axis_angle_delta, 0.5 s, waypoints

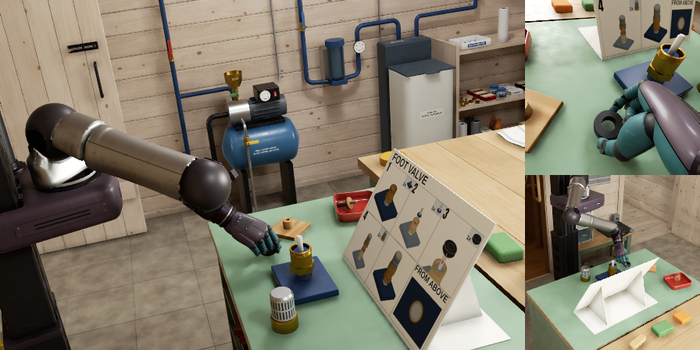R 469 10 31, 38 23 -90, 51 -86 0, 27, tips 15 17 124, 16 74 126, 6 44 67, -10 41 60, -21 40 55. Camera -14 -1262 805, 33 86 -39, 91 -40 -12

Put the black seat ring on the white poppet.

position: 0.5 -4.5 11.6; rotation: 0.05 -0.07 -1.00 2.5; gripper: 1.2; thumb: 0.1 1.2 -0.2; index: 0.1 -1.3 -0.2; middle: 0.0 0.0 -0.4; ring: 0.0 0.1 -0.3; little: 0.0 0.1 -0.3
